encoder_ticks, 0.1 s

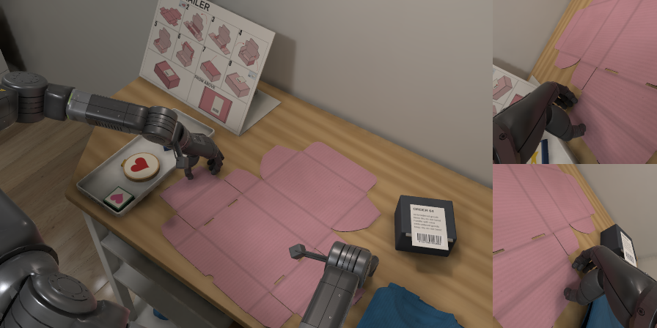R joints 41 53 -46 79 60 -53 -5, 535 -378 20, -5 -11 -99, 93 35 -9, 45, tips 15 16 124, 20 75 124, 4 78 125, -12 79 122, -28 80 109. L joints 65 27 -86 83 44 -57 41, 545 87 19, -5 11 -99, -91 39 9, 46, tips 15 -17 124, 20 -78 125, 4 -78 125, -12 -79 122, -28 -80 109. Torso joints 332. Base. Camera -38 -626 1047, 49 46 -74, 68 -73 -1
2510,2647,1521,2951,2732,1447,1993,45,15,16,124,20,75,124,4,78,125,-12,79,122,-28,80,109,2789,2360,1075,2989,2545,1403,2510,46,15,-17,124,20,-78,125,4,-78,125,-12,-79,122,-28,-80,109,332,0,0,2048

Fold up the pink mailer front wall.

2502,2644,1514,2968,2726,1442,1998,48,15,16,124,21,79,125,4,77,125,-12,79,122,-28,80,109,2779,2379,1072,3032,2526,1380,2550,47,15,-16,124,21,-78,125,4,-77,125,-12,-79,122,-28,-80,109,332,0,0,2048
